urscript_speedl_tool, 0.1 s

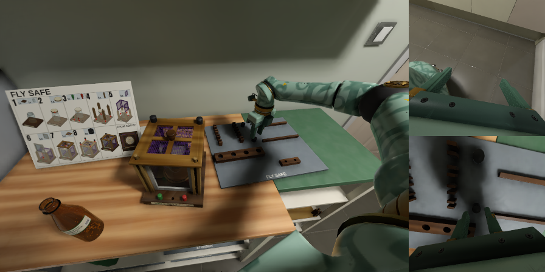R 230 474 502, 2 100 -1, 84 -1 55, 35. L -223 882 -388, 32 71 -63, -93 13 -34, 110. Base. Head -27 44. Camera 1350, 0 70 72, 100 0 0

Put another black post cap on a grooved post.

speedl(in_tool([0.000, 0.000, 0.000, 0.00, 0.00, 0.00]), a=5) # right
rq_move(174) # right
speedl(in_tool([0.000, 0.000, 0.000, 0.00, 0.00, 0.00]), a=5) # left
rq_move(0) # left
set_base([0.000, 0.000, 0.00])
set_head([0.00, 0.00])
